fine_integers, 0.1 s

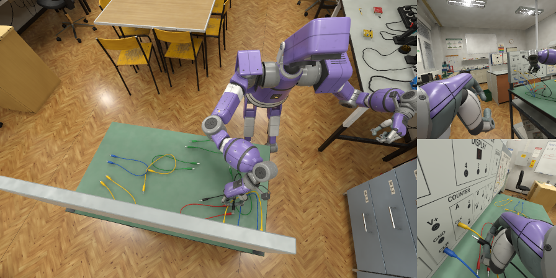R 632 -289 178, 40 -1 -92, -11 -99 -4, 0, tips 18 35 106, 19 55 108, 6 46 62, -10 44 55. L 373 347 233, 21 -62 -75, -88 21 -42, 10, tips 18 -29 106, 17 -65 108, 6 -44 74, -10 -40 66. Base. Camera 790 -358 1018, -49 -3 -87, 2 100 -4
63240,-28948,17774,-30537,1794,-6341,14,1814,3527,10630,1922,5512,10834,622,4570,6215,-1028,4375,5508,37286,34676,23272,15703,-22851,9985,1015,1761,-2912,10638,1748,-6480,10791,585,-4375,7388,-1000,-4034,6583,0,0,0

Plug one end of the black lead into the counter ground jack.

65176,-27206,15466,-30885,1836,-6566,0,2108,5611,9291,2349,3608,9395,625,4571,6138,-1029,4393,5468,37285,34624,23315,15695,-22852,10003,1038,1760,-2877,10656,1745,-6421,10771,624,-4339,7386,-1000,-4024,6581,-7,-19,0
